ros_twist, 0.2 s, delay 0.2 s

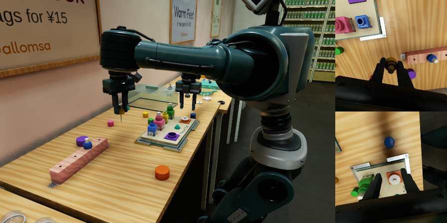R 338 -83 934, 0 0 -100, -99 -11 0, 46. L 485 216 989, -1 2 -100, 26 97 2, 27. Base. Camera -37 808 1283, 44 -82 -36, -88 -48 1

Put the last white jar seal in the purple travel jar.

right_twist: {linear: {x: 0.044, y: -0.230, z: -0.008}, angular: {x: 0.00, y: 0.00, z: 0.00}}
right_gripper: {position: 0.046}
left_twist: {linear: {x: -0.084, y: -0.213, z: 0.041}, angular: {x: -0.03, y: 0.01, z: 1.43}}
left_gripper: {position: 0.022}
cmd_vel: {linear: {x: 0.000, y: 0.000}, angular: {z: 0.00}}
